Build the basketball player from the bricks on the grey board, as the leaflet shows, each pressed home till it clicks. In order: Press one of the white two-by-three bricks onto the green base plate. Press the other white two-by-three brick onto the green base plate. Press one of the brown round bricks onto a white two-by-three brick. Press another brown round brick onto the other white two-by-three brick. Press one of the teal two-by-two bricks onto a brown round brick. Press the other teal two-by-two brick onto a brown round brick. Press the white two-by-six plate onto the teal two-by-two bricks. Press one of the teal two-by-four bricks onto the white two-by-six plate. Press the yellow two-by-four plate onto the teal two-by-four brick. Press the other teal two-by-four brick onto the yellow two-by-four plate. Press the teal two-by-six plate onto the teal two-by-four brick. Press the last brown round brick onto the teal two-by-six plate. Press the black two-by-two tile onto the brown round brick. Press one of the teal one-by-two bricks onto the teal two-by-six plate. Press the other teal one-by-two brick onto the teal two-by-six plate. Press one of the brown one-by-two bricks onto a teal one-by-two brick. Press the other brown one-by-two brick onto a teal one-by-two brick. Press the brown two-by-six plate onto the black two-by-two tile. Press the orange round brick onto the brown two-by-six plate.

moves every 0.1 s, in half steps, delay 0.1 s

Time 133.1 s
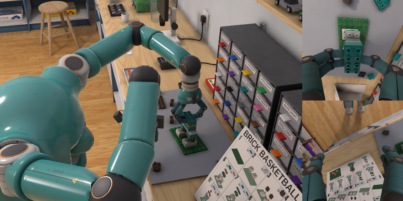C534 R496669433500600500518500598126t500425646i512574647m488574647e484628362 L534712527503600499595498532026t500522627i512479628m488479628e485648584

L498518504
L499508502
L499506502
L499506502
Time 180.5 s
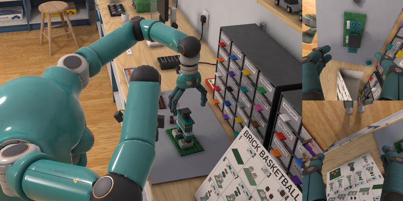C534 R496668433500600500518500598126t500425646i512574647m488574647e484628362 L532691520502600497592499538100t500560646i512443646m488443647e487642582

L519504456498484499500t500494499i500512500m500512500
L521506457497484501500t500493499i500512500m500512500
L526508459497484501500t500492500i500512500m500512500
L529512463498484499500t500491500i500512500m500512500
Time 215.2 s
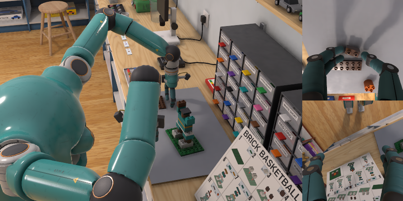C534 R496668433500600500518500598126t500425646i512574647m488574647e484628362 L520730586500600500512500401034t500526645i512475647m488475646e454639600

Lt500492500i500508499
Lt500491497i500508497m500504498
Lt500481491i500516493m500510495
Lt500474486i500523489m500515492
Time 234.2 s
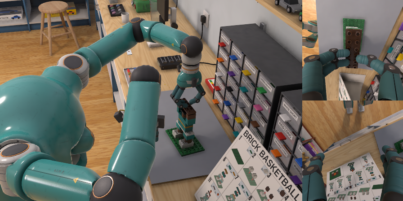C534 R496668433500600500518500598126t500425646i512574647m488574647e484628362 L532692524499600500594501534010t500514628i512487630m488487630e487643582

L500508500t500501502i500498501m500498501
L499514502t500501501
L499518502e495498504
L498524504i500498501m500498501
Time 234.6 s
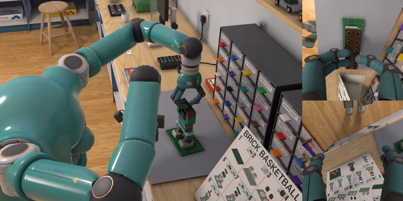C534 R496668433500600500518500598126t500425646i512574647m488574647e484628362 L532693524499600500594501534010t500514628i512487629m488487630e487644582

L498524504
L498524504t500502502i500497502m500498502
L498522504m500497503
L499510502t500502503i500496504
L500500500t500502504
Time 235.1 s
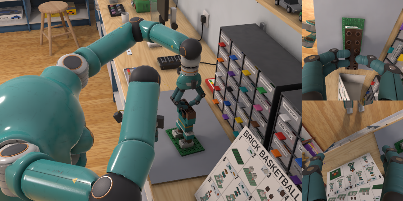C534 R496669433500600500518500598126t500425646i512574647m488574647e484628362 L532694524500600500594500534010t500515627i512488628m488487629e486643583

L500498500i500495505m500496504
L500500500
Lt500502502
hold
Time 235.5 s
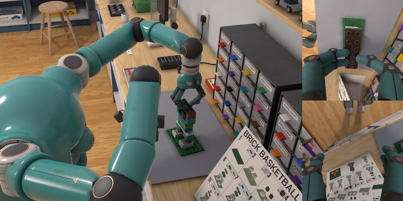C534 R496668433500600500518500598126t500425646i512574647m488574647e484628362 L532693524499600500594501534013t500515630i512485632m488485632e487643582

L499500502t500505501i500494501m500495501
L494484508500494500500t500515501i500485500m500485500
L483466520498484499500t500519500i500481499m500483499
L461464543498472499500t500511499i500490498m500490498
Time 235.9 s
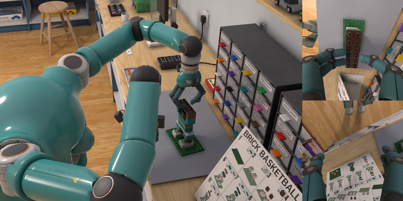C534 R496668433500600500518500598126t500425646i512574647m488574647e484628362 L531691525499600500593501537031t500525632i512476633m488476632e486642583

L442476567500462500500t500503498i500498498m500497498
L430492581500456500500t500498498m500501499
L429506583500454500500t500498499
L433522580500456500500i500501500m500501500
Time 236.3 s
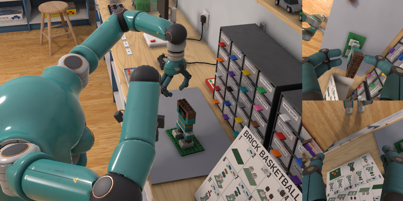C534 R496668433500600500518500598126t500425646i512574647m488574647e483628362 L520687537500600499581500558044t500531630i512470631m488470631e471637592

L436538575502456501500
L441556568501456503500
L449570561499456502500
L456580554500454500500
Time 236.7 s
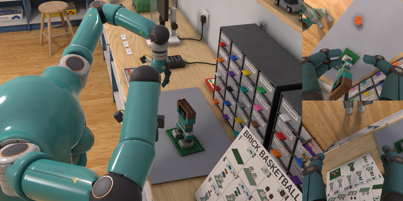C534 R496668433500600500518500598126t500425646i512574647m488574647e483628362 L505696555500600500554501584042t500530629i512471630m488471631e448632599

L459586548501454498500e450488501
L462588546500456500500
L467586541500460500500
L475572530500470500500
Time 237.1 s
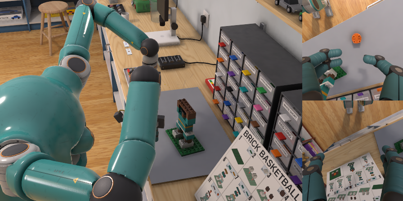C534 R496668433500600500518500598126t500425646i512574647m488574647e484628362 L496715565500600500523501597042t500530629i512471630m488471631e437629600

L484552517500482500500
L494528508500490500500
hold
hold
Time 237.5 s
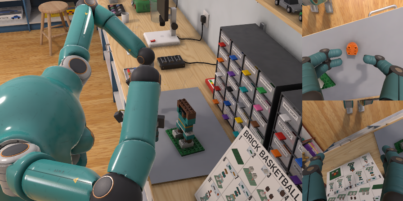C534 R496668433500600500518500598126t500425646i512574647m488574647e484628362 L493724568500600499511501599042t500530629i512471630m488471631e437628600

hold
L498512499502502501500
L496526498
L498538499
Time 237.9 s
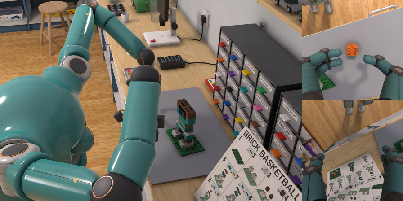C534 R496668433500600500518500598126t500425646i512574647m488574647e484628362 L493725568500600500511500599042t500530629i512471630m488471631e437629600

L500540500
L500534500
L500524500
L500512500
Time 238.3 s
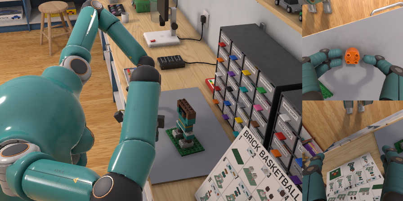C534 R496668433500600500518500598126t500425646i512574647m488574647e484628362 L493733568499600500511500599042t500530629i512471630m488471631e442631600

hold
hold
Lt500496500i500504500m500504500
Lt500488500i500512500m500512500
Li500512500m500512500
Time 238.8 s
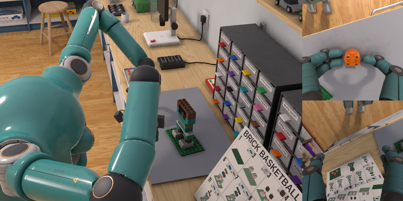C534 R496668433500600500518500598126t500425646i512574647m488574647e484628362 L493734568500600500511500599038t500528630i512473630m488473631e442632600

Lt500493500i500504500m500504500
Lt500500498i500501498m500501498
Lt500494495i500506496m500506496
Lt500488491i500512493m500512493
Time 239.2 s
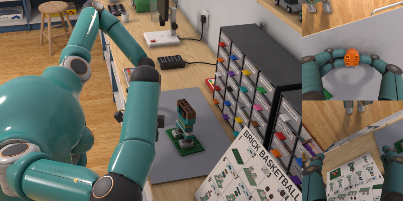C534 R496668433500600500518500598126t500425646i512574647m488574647e484628362 L493734568500600500511500599026t500522629i512479630m488479630e442632600

Li500511495
L500496500t500486493i500514494m500514494
L502474496500504500500
L506450489500508500500m500515494
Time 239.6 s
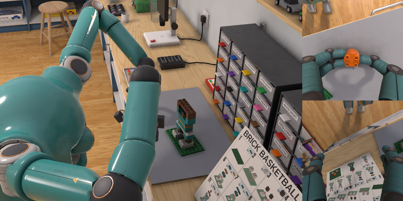C534 R496668433500600500518500598126t500425646i512574647m488574647e484628362 L493733568499600500512500599024t500521628i512480630m488480630e442632600

L513428471500522500500
L523414453500538500500
L531412442500546500500
L534414436500546500500
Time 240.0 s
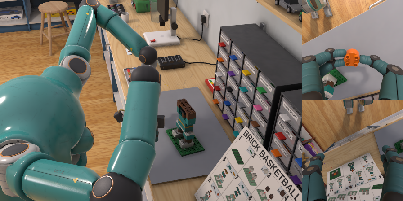C534 R496668433500600500518500598126t500425646i512574647m488574647e484628362 L497717561500600500532500595024t500521628i512480630m488480631e440629600

L535416433500546500500
L535416433499546502500
L540420433499546502500
L545424431500546500500e585516480
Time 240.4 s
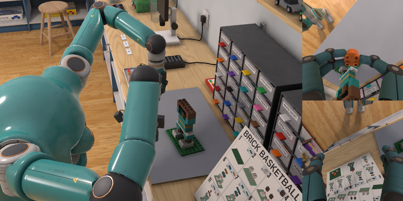C534 R496668433500600500518500598126t500425646i512574647m488574647e484628362 L503701548500600500559500581024t500521628i512480630m488480631e450633599

L559436432500546500500
L571450434500546500500
L584474440499544502500
L588494449500542500500
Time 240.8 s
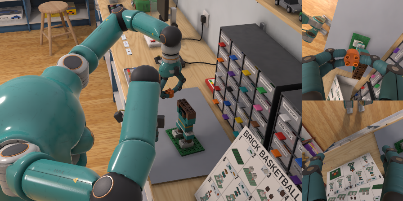C534 R496668433500600500518500598126t500425646i512574647m488574647e484628362 L518687532500600500585500553024t500521628i512480630m488480631e470636593

L571514463500532500500
L543522478501520498500
L521516491
L505506498
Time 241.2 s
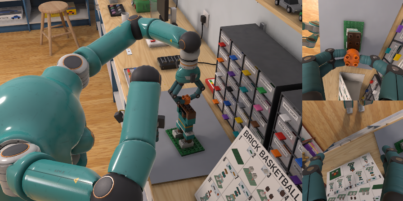C534 R496668433500600500518500598126t500425646i512574647m488574647e484628362 L531689525499600501594501534024t500521628i512480630m488480631e485641583

L500502500
L500500500500500500500
L500500500
hold
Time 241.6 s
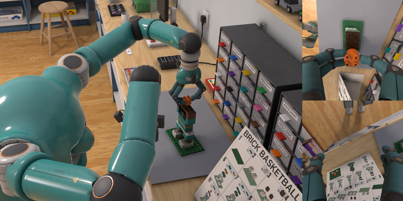C534 R496668433500600500518500598126t500425646i512574647m488574647e484628362 L531689525500600500594500534024t500521628i512480630m488480631e486641583

L499504502496502503500
L499510502494502508500
L499510502
L500508500
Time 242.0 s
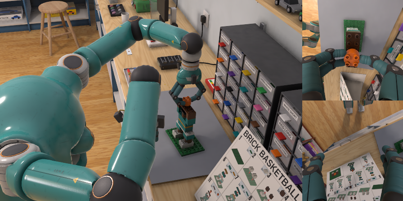C534 R496668433500600500518500598126t500425646i512574647m488574647e484628362 L531691526496600498594504533024t500521628i512480630m488480631e486642583

L500506500
L500506500
L500506500t500486494i500514493m500515492
L500508500
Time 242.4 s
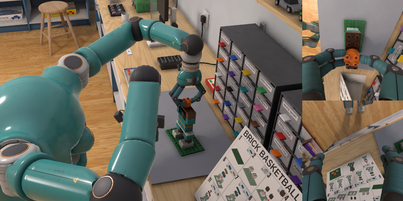C534 R496668433500600500518500598126t500425646i512574647m488574647e484628362 L531692526496600498594505533024t500521628i512480630m488480631e486643583

L500510500
L500514500
L499518502
L499520502
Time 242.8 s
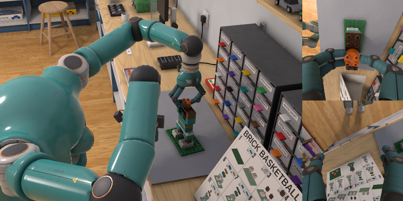C534 R496668433500600500518500598126t500425646i512574647m488574647e484628362 L531693525497600498594504533024t500521628i512480630m488480630e485643584

hold
hold
L502506501
L502500501
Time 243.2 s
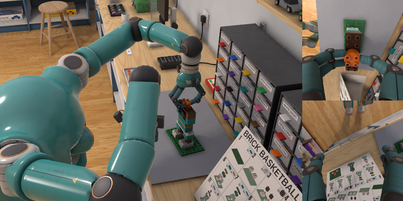C534 R496668433500600500518500598126t500425646i512574647m488574647e484628362 L531694525497600497594504533024t500521628i512480630m488480630e485643584

L502498501
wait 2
Lt500489495i500511494m500511494
Lt500496498i500504498m500504498
Lt500501500i500499500m500499500
Lt500502500i500498500m500498500
Lt500504500i500497500m500497500
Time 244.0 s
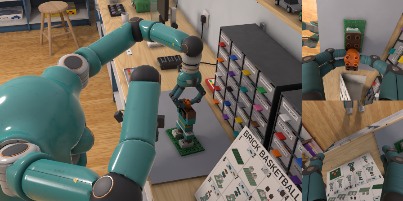C534 R496668433500600500518500598126t500425646i512574647m488574647e484628362 L531693526496600498594504533024t500521628i512480630m488480630e486643583

Lt500505500i500496500m500496500
Lt500508501i500491500m500491500
Li500493500m500493500
hold
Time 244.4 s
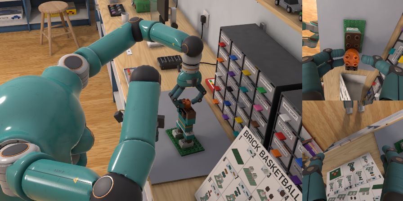C534 R496668433500600500518500598126t500425646i512574647m488574647e484628362 L531693526496600498594504533033t500526629i512476631m488476631e486643583

hold
L500496500
L499480502
L496462507
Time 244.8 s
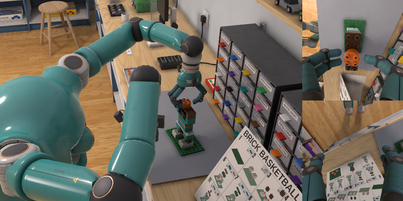C534 R496668433500600500518500598126t500425646i512574647m488574647e484628362 L531693526496600498594504533044t500531629i512470631m488470631e486643583

L487456534
L474462561
L468476582
L465488588
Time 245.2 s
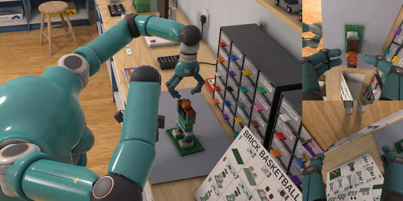C534 R496668433500600500518500598126t500425646i512574647m488574647e484628362 L529686530496600498594504533044t500531630i512470631m488470631e480640587

L466496586
L469500581
L475500564
L481500544
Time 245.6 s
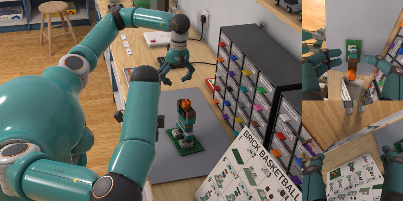C534 R496668433500600500518500598126t500425646i512574647m488574647e484628362 L522683549496600497594504533044t500531630i512470631m488470631e464636596

L491500522
L498500508
hold
hold
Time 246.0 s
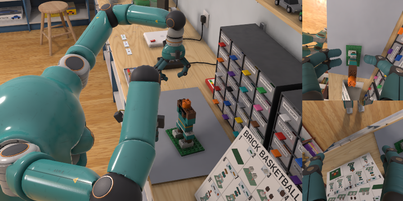C534 R496668433500600500518500598126t500425646i512574647m488574647e484628362 L519683557496600497594505533044t500531630i512470631m488470631e458635597

hold
hold
hold
hold
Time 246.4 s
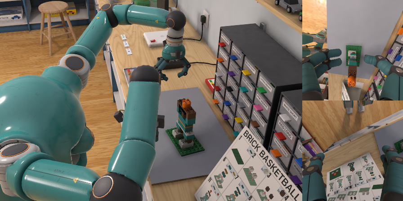C534 R496668433500600500518500598126t500425646i512574647m488574647e484628362 L519683557496600498594505533044t500531630i512470631m488470631e459635597

hold
hold
hold
